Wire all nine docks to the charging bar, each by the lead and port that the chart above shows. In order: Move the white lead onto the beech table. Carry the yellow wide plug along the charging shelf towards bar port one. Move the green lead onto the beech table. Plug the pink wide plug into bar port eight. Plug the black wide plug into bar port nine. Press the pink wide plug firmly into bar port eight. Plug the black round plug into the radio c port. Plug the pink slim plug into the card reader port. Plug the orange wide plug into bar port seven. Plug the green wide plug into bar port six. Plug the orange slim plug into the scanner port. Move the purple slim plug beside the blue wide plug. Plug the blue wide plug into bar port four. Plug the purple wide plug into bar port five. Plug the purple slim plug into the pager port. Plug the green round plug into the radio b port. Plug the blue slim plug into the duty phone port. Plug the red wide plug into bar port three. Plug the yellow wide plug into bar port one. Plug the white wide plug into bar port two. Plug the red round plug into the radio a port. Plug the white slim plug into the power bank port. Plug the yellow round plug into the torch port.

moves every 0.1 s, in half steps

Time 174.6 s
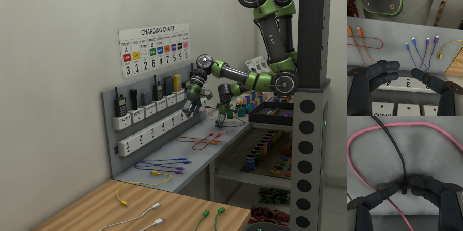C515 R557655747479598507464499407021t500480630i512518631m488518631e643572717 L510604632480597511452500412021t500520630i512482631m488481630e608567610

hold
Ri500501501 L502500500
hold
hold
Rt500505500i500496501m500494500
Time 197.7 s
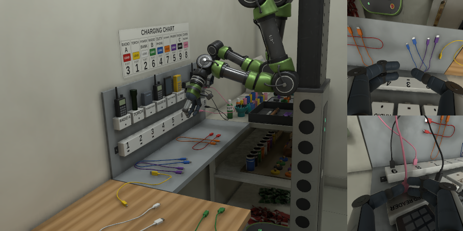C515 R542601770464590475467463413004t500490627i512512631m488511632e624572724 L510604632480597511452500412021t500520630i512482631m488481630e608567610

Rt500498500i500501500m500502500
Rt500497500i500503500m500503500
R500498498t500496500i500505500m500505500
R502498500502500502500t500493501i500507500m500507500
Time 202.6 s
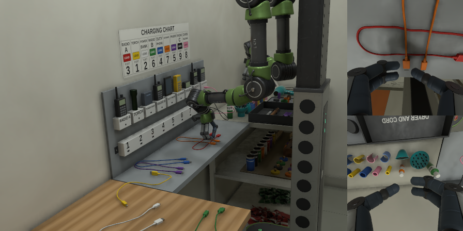C515 R608601808480597510452499413021t500481629i512519631m488519631e635572708 L538648678516598486556502583021t500520630i512482631m488481630e583572618

hold
L502498498
hold
R504498497
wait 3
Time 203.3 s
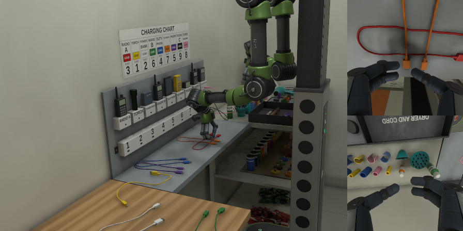C515 R608601808480597510452499413021t500481629i512519631m488519631e635572708 L538648678516598486556502583021t500520630i512482631m488481630e584572618

L507506496
L513512493
L517518492502500500500
L517518492
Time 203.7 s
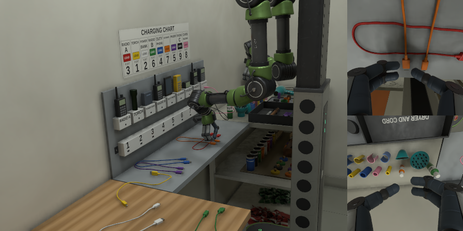C515 R608601808480597510452499413021t500481629i512519631m488519631e635572708 L540650678516598487556502583021t500520630i512482631m488481630e584572617

L511526494
L507530496
L502526498
R500500498 L498516500
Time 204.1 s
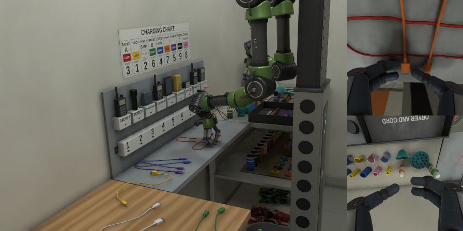C515 R609601808480597510452499413021t500481629i512519631m488519631e635572708 L541654677517598487556501583021t500520630i512482631m488481630e584572617

L493506504
L491502504
L493504504
R502498498 L498508500i500499500
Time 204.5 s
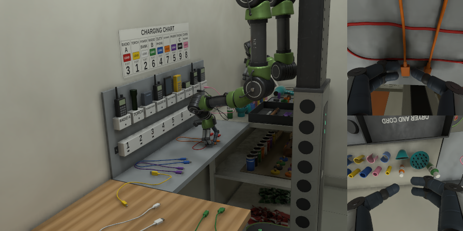C515 R608601808480597510452499413021t500481629i512519631m488519631e635572708 L539655678516598487556501583021t500519629i512482630m488481630e583572618

hold
L502508498i500499501
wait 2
Lt500497501i500503501m500504500
Lt500496501i500504501m500505500
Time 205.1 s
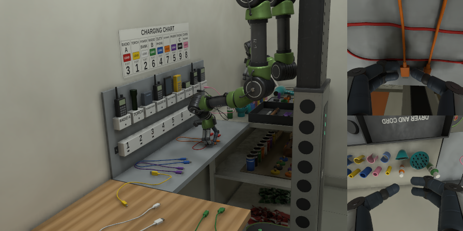C515 R609601808480597510452499413021t500481629i512519631m488519631e635572708 L539655678516598488556501583020t500519629i512482630m488481630e583572618

hold
Lt500499501i500504501m500505500
Lt500502501i500499501m500505500
Lt500499500i500500501m500501499
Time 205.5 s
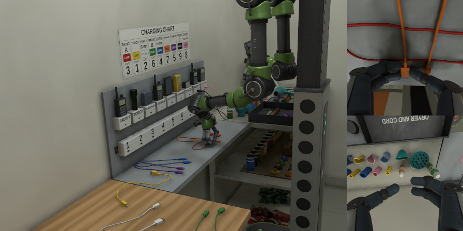C515 R609601808480597510452499413021t500481629i512519631m488519631e635572708 L539655678516598488556501583013t500516629i512485630m488486631e583572618

Lt500496498i500502499m500502498
Lt500493497i500504499m500503498
Lt500492496m500505497
Lt500493497
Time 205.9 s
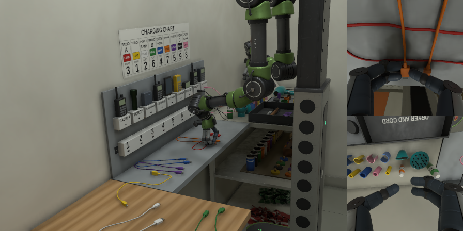C515 R608601808480597510452499413021t500481629i512519631m488519631e635572708 L539655678516598488556501583012t500515628i512485629m488487630e583572618

Li500505499
L501504496500500498500
hold
hold
hold
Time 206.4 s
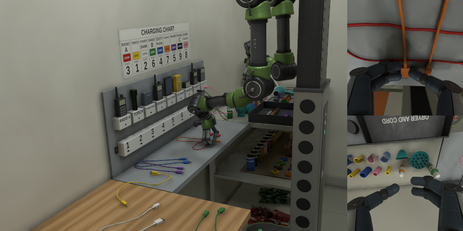C515 R608601808480597510452499413021t500481629i512519631m488519631e635572708 L539655678516598488556501583011t500515628i512485629m488487630e583572618

L502490498500506500500
L500474500500514500500
L496444503500528500500
L493418508500544502500t500497499i500504498m500503499
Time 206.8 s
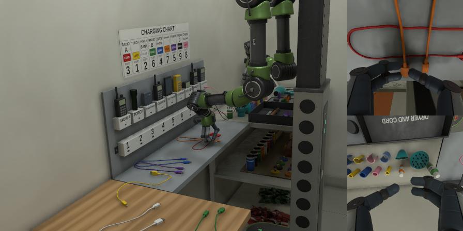C515 R608601808480597510452499413021t500481629i512519631m488519631e635572708 L539652678515598486562501579011t500514628i512485630m488487630e583572618

L491388514502566510500
L490368519507584523500t500496498i500505497m500504498
L488362523515590542500t500495498i500506497m500505498
L490370522525590560500
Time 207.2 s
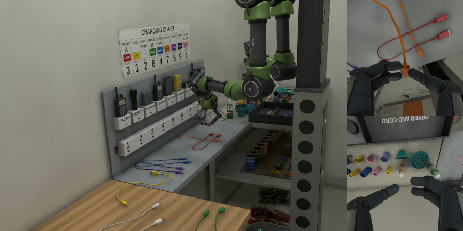C515 R608601808480597510452499413021t500481629i512519631m488519631e635572708 L536631681497599487589508546011t500514628i512485630m488487630e582572618

L494382522528590568500t500494497i500507497
L494392520526594568500
L496402521520598565500
L496410521513602563500t500495498i500506497
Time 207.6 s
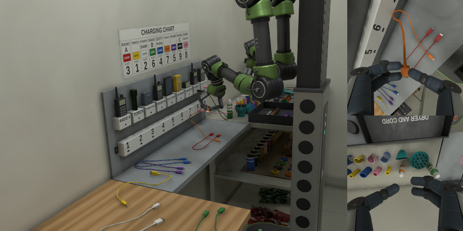C515 R609601808480597510452499413021t500481629i512519631m488519631e635572708 L534610686456588520588546492011t500514628i512485630m488487630e588571608

L499414523504604560500i500505497m500504498
L499416523498604558500t500496499
L501420524489604557500
L505422523483604557500
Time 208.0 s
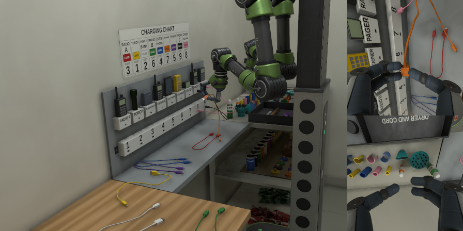C515 R608601808480597510452499413021t500481629i512519631m488519631e635572708 L533596691450572549548570447011t500515629i512485630m488487630e590569601

L507422523475604558500
L509420525469602558500
L510422527463596559500t500494497
L512422528458592562500
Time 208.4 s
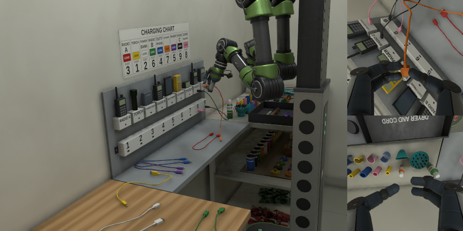C515 R608601808480597510452499413021t500481629i512519631m488519631e635572708 L535582696461567563484563424011t500515629i512485630m488487630e587570601

L514424530448586566500t500493496i500506497m500505498
L517424531442582567500
L521422532438576564500i500507497
L526416535435572559500m500506497
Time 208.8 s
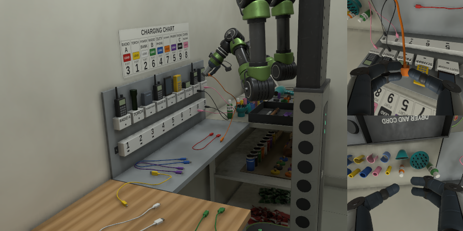C515 R608601808480597510452499413021t500481629i512519631m488519631e635572708 L538569702464573558430520431011t500514628i512485630m488487631e581572609

L533408540435570550500
L540402547437570542500
L548394553441574533500
L558388562446578524500
